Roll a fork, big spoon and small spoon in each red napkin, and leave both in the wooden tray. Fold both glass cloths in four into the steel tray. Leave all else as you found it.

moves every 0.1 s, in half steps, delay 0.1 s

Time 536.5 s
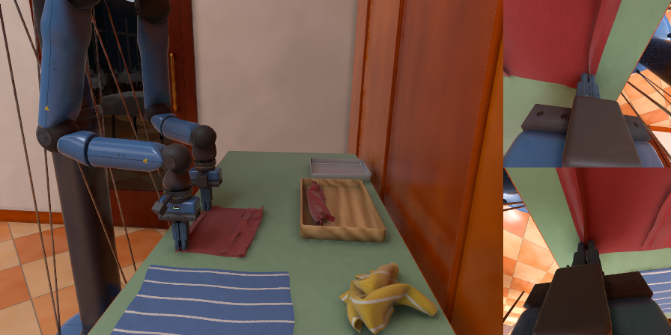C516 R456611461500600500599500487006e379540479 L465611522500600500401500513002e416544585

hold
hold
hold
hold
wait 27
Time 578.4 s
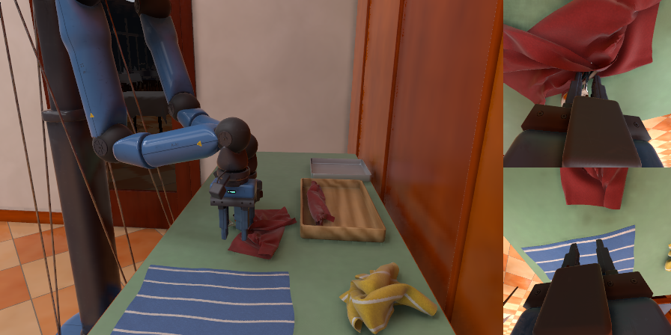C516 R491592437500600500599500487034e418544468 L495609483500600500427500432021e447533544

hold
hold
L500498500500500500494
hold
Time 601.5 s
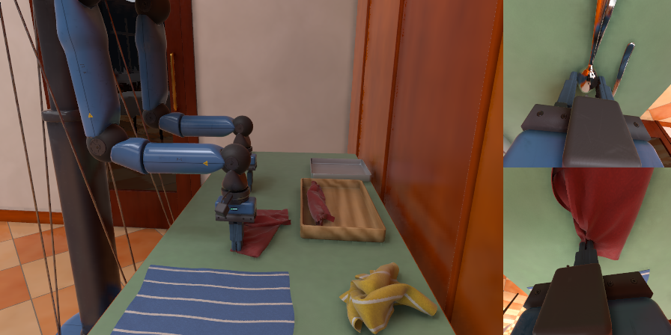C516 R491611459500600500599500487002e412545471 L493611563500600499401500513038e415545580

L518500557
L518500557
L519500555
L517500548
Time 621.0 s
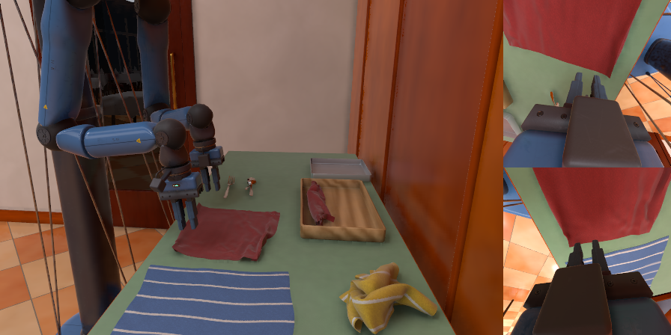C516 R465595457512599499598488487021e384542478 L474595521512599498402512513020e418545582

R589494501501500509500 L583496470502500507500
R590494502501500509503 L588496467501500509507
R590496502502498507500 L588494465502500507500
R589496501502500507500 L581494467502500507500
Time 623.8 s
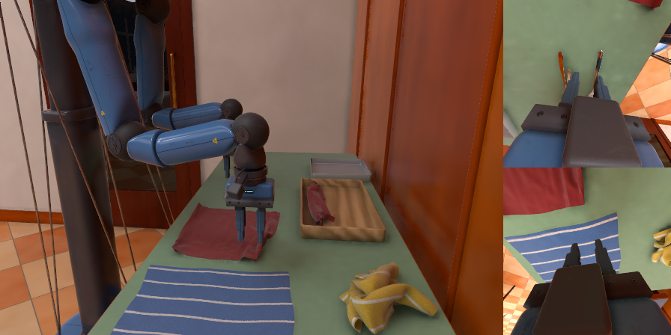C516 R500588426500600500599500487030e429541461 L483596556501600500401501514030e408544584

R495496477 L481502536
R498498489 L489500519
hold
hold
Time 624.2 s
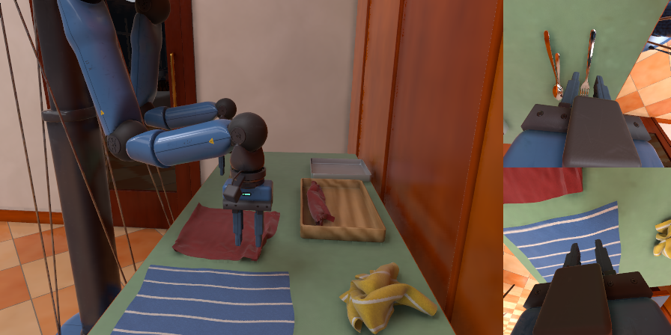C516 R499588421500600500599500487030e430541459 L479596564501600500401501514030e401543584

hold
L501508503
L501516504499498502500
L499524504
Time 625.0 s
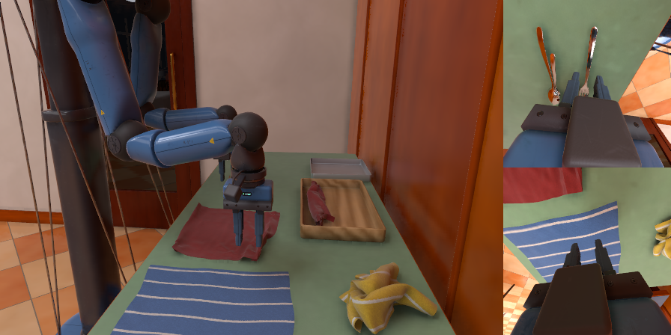C516 R499588421500600500599500487030e430541459 L479604566500600500401500512030e401543584

L498528506500498500497
L499524504500498500497
L501516503500498500500
L499508502500498500497
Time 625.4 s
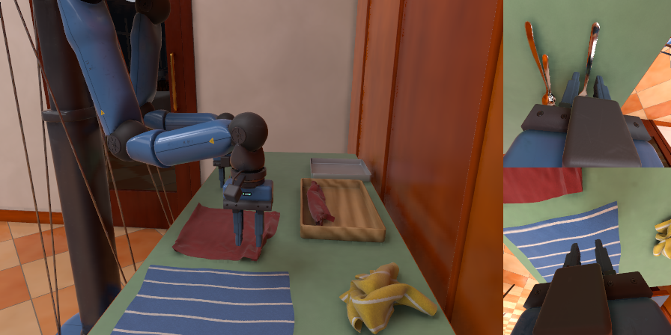C516 R499588421500600500599500487030e430541459 L479610567500600500401500510030e401543583

hold
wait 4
L500500500500500500494
hold
L500500500500500500494
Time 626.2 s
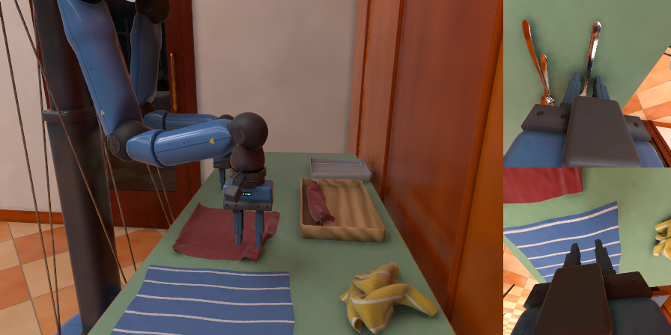C516 R499588421500600500599500487030e430541459 L479611567500600500400500510027e401543583

hold
L500498500500500500494
hold
L500500500
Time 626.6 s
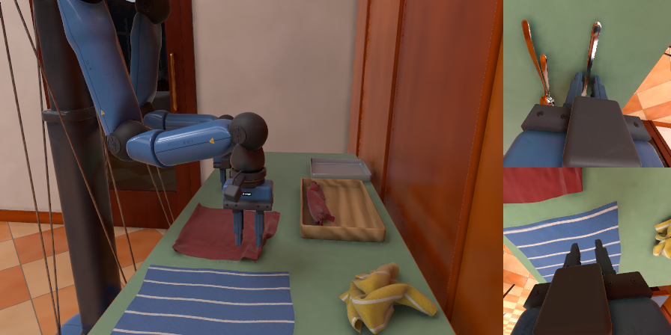C516 R499588421500600500599500487030e430541459 L479610567500600500400500510021e401543583

hold
L500500500500500500494
L500500500500500500495
L500500500500500500496
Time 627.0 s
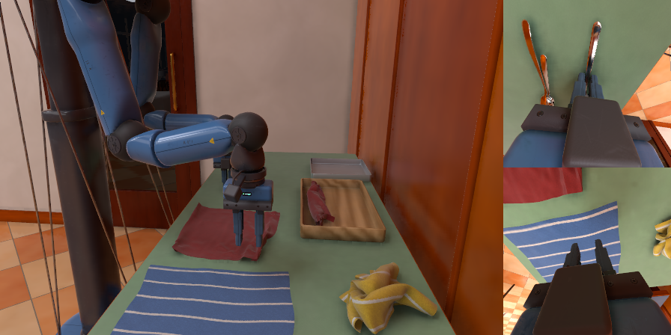C516 R499588421500600500599500487030e430541459 L479611567500600500400500510010e401543583

hold
L500498500500500500497
hold
hold
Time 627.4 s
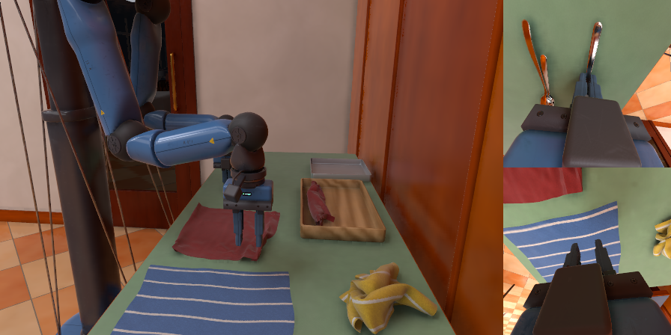C516 R499588421500600500599500487030e430541459 L479611567500600500400500510007e401543583

hold
L501486498500496500500
L501472498500492500500
L499462496500488500500
L500458494500484500500
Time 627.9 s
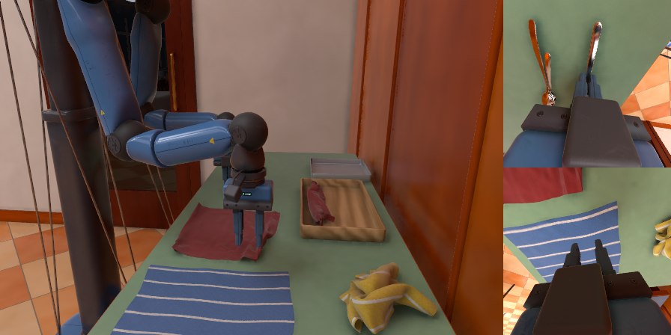C516 R499588421500600500599500487030e430541459 L479607567500600500400500507007e401543583

L501464492500482500500
L501474492500482500500
L501486492500482500500
L501494490500480500500
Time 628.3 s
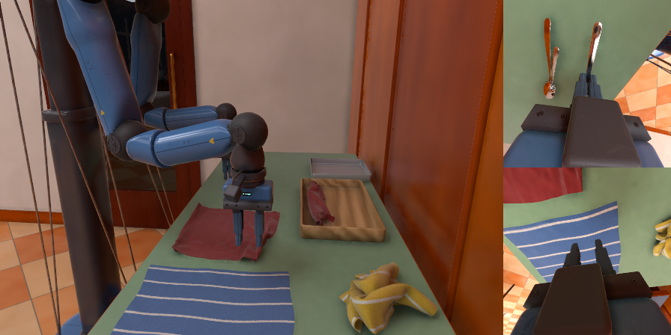C516 R499588421500600500599500487030e430541459 L479599565500600500400500492007e401543584

L503496486500478500500
L502498484499478502500
L502498482499476502500
L503498480500474500500
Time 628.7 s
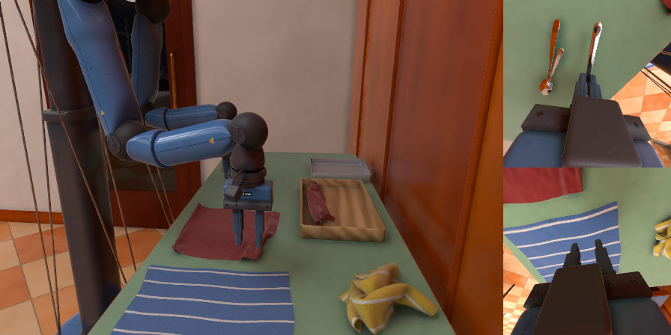C516 R499588421500600500599500487030e430541459 L479599562500600500403500477007e403543584

L503498478500474500500
L504498476500474500500
L505498474498472499500
L504498472498470499500
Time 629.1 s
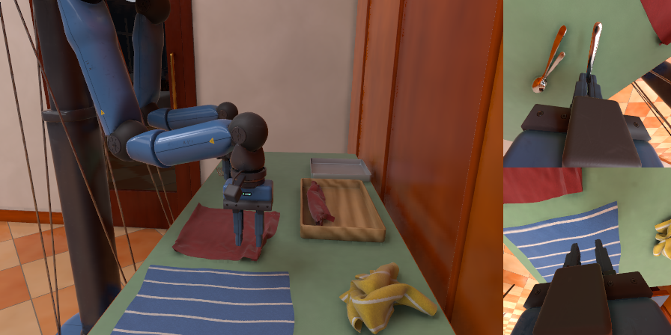C516 R499588421500600500599500487030e430541459 L480598556500600500411500455007e406543585

L504496470500468500500
L504496470500468500500
L505498468500468500500
L506498466500466500500
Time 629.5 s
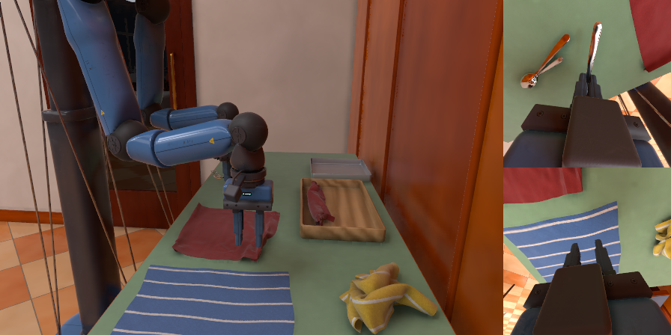C516 R499588421500600500599500487030e430541459 L481598551500600500422500437007e409544585

L506498466500466500500
L506498466500466500500
L507498462498466499500
L505498461497464501500
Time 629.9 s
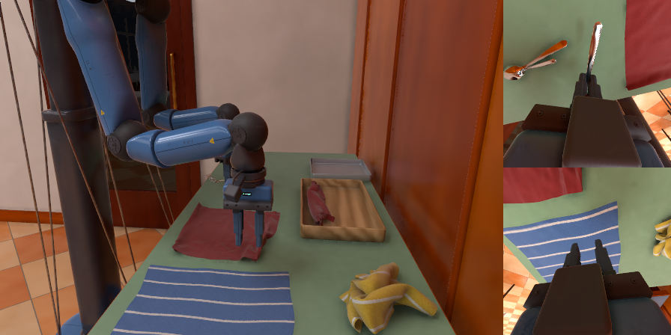C516 R499588421500600500599500487030e430541459 L483598542500600501444501417007e415545583

L505498461499464502500
L505498461500464500500
L508498460500464500500
L508498460500464500500
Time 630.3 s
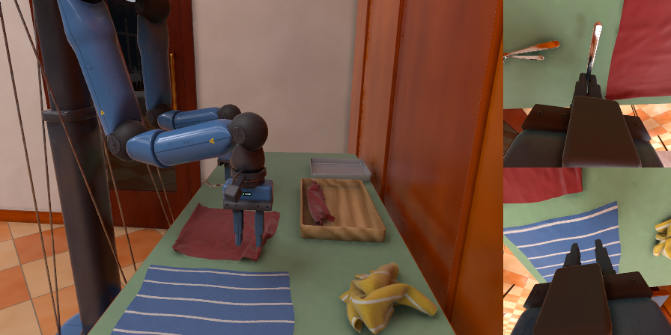C516 R499588421500600500599500487030e430541459 L484598534500600500466500406007e419545580

L506498460498462499500
L506500460498462499500
L508498460500464500500
L506498460500464500500
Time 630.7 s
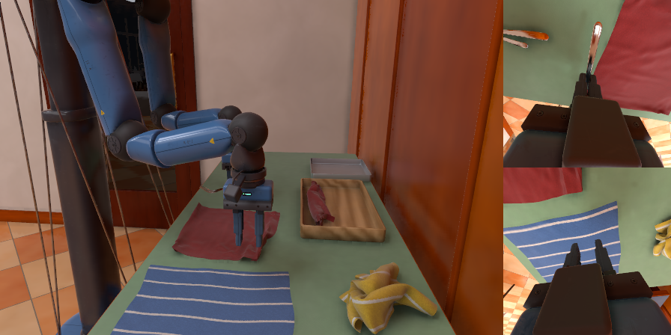C516 R499588421500600500599500487030e430541459 L486598524500600500498500400007e425544575

L506498460498464499500
L506498460498464499500
L506498460499464502500
L508498460499464502500
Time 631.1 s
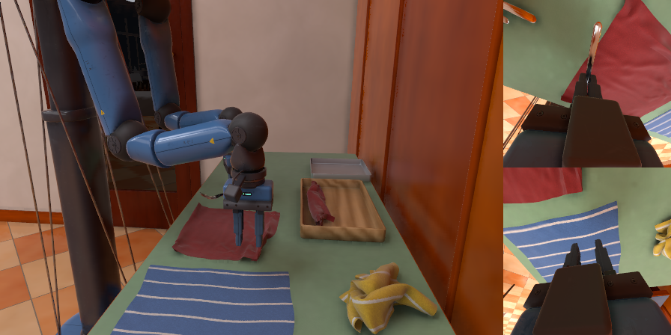C516 R499588421500600500599500487030e430541459 L487597516500600500523500403007e429544571

L507498462500464500500
L504498463500466500500
L504498463500468500500
L506500464498468499500
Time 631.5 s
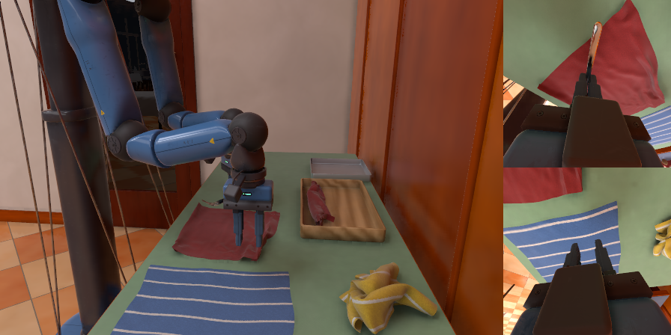C516 R499588421500600500599500487030e430541459 L488597507500600500549500413007e434543565

L506500464498468499500
L506498466500468500500
L505498468500468500500
L505498468500470500500
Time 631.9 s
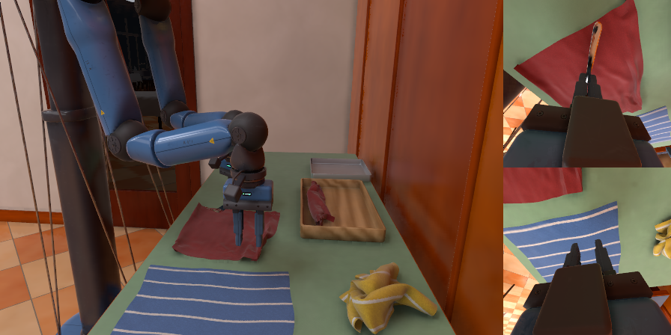C516 R499588421500600500599500487030e430541459 L490597498500600500571500430007e438540558

L504498470500472500500
L504498472498472499500
L505498474498474499500
L504500476500476500500
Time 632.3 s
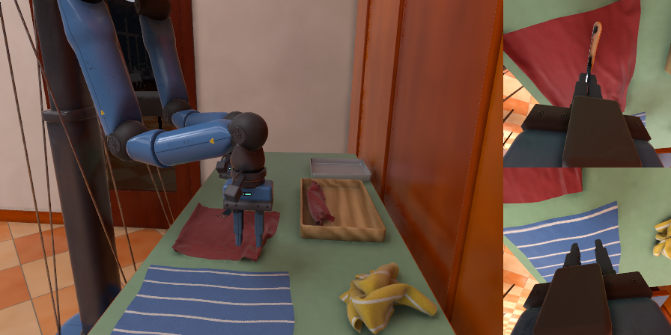C516 R499588421500600500599500487030e430541459 L491597492500600500584500445007e440539554

L503500478500476500500
L503500480500478500500
L503506480500478500500
L502516482498478499500
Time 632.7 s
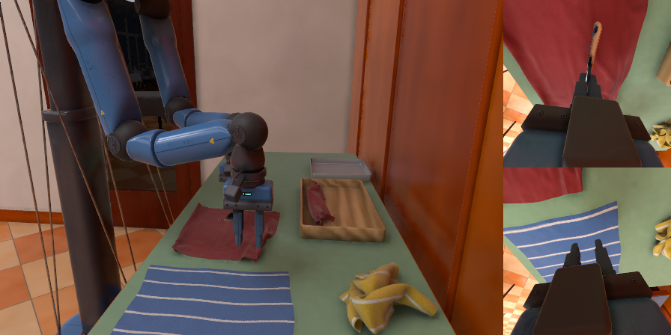C516 R499588421500600500599500487030e430541459 L492598487500600500593500464007e443537549

L503528484498480499500
L503534484500482500500
L502530488500484500500
L501524492498488499500
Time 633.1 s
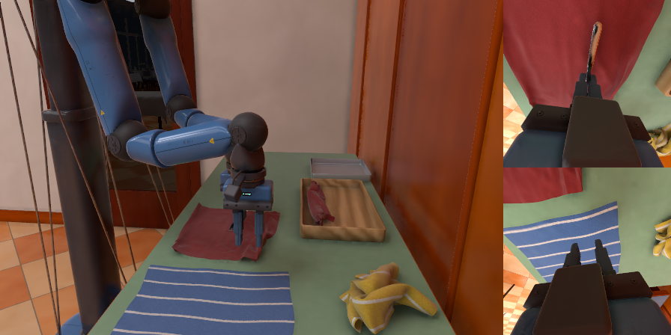C516 R499588421500600500599500487030e430541459 L492604483500600501598500479007e445535546

L500512494
L499504497500498500500
hold
L499498502
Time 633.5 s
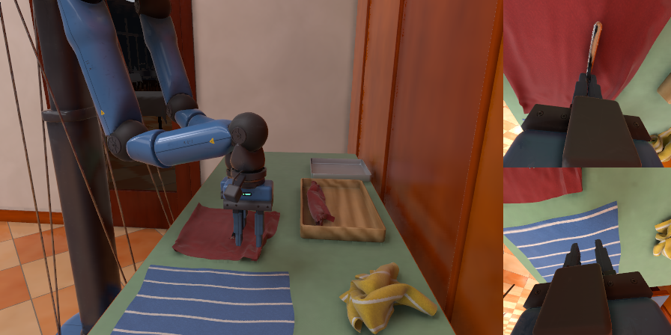C516 R499588421500600500599500487030e430541459 L492607482500600500599500483007e445534545

hold
L500500500
L500506500
L500512500
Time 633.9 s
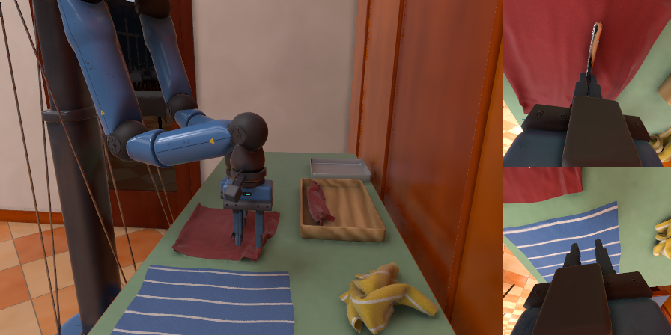C516 R499588421500600500599500487030e430541459 L492607482500600500599500483007e445534545

L500514500
L500512500500500500519
L500506500
hold
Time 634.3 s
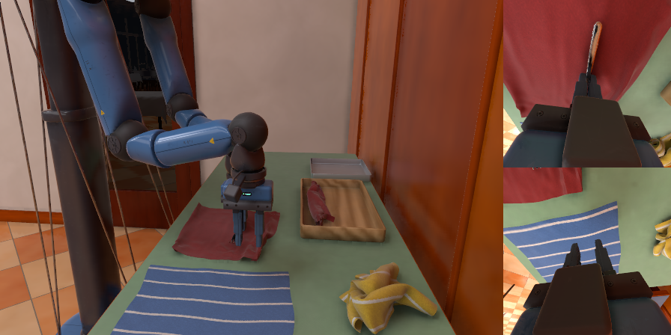C516 R499588421500600500599500487030e430541459 L492610482500600500599500483007e446534545

hold
hold
L500500500
hold
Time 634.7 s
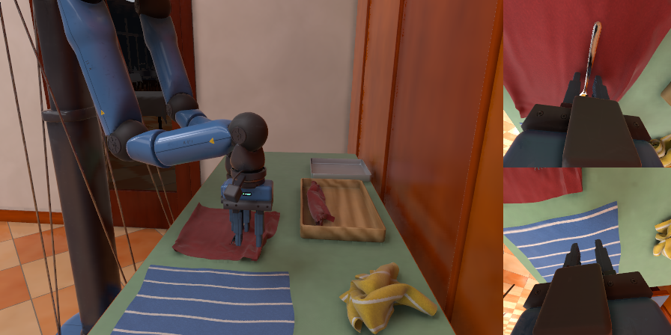C516 R499588421500600500599500487030e430541459 L492610482500600500599500483026e446534545

hold
L499486502
L501470504
L500460506
L500458506
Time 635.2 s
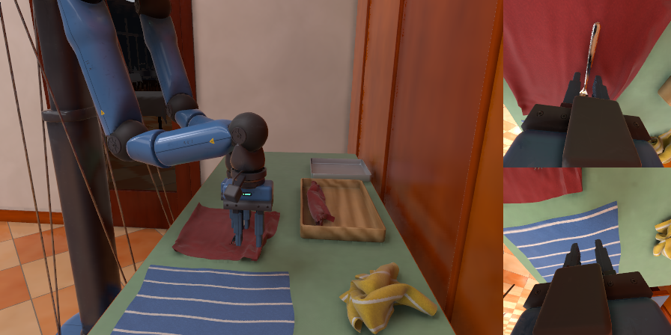C516 R499588421500600500599500487030e430541459 L493607482500600500599500483026e445535546

L501462509
L500472511
L501486515
L502494524500500500504
